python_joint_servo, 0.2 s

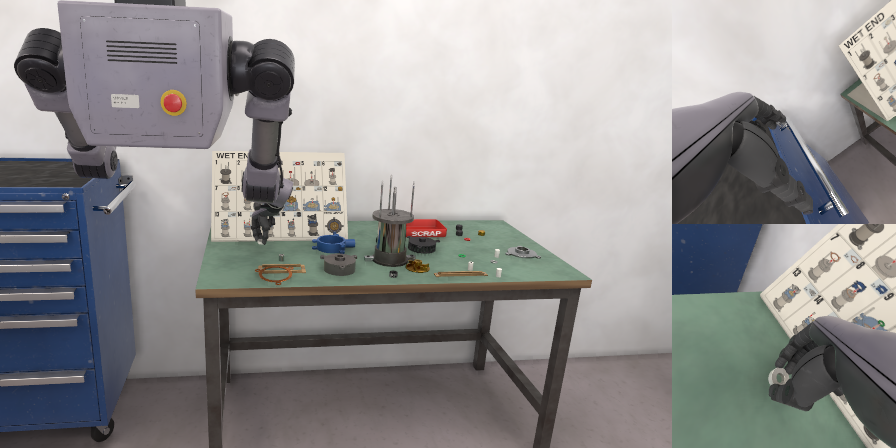R joints 29 -5 54 17 -52 -38, 613 -162 48, 0 -1 -100, 85 53 -1, 22, tips 15 27 124, 22 64 125, 5 64 125, -12 42 57, -28 39 52. L joints 39 3 105 3 -108 1, 590 285 413, 0 0 -100, -100 0 0, 96, tips 15 12 123, 26 -105 124, 5 -106 125, -16 -106 122, -40 -102 103. Torso joints 518. Base. Camera -1109 -287 653, 95 -7 -30, -6 -100 4
right.servo_j([0.498, -0.094, 0.950, 0.292, -0.908, -0.659])
right.gripper.move(0.022)
right.move_thumb(0.015, 0.027, 0.124)
right.move_index(0.022, 0.064, 0.125)
right.move_middle(0.005, 0.064, 0.125)
right.move_ring(-0.012, 0.042, 0.057)
right.move_little(-0.028, 0.039, 0.052)
left.servo_j([0.685, 0.050, 1.838, 0.054, -1.877, 0.014])
left.gripper.move(0.096)
left.move_thumb(0.015, 0.012, 0.123)
left.move_index(0.026, -0.105, 0.124)
left.move_middle(0.005, -0.106, 0.125)
left.move_ring(-0.016, -0.106, 0.122)
left.move_little(-0.040, -0.102, 0.103)
torso.move(0.518)
base.move(0.000, 0.000, 0.000)

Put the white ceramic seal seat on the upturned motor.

right.servo_j([0.422, -0.085, 1.156, 0.190, -0.985, -0.457])
right.gripper.move(0.007)
right.move_thumb(0.016, 0.036, 0.122)
right.move_index(0.022, 0.059, 0.124)
right.move_middle(0.005, 0.059, 0.123)
right.move_ring(-0.012, 0.042, 0.056)
right.move_little(-0.027, 0.039, 0.052)
left.servo_j([0.686, 0.049, 1.837, 0.052, -1.876, 0.014])
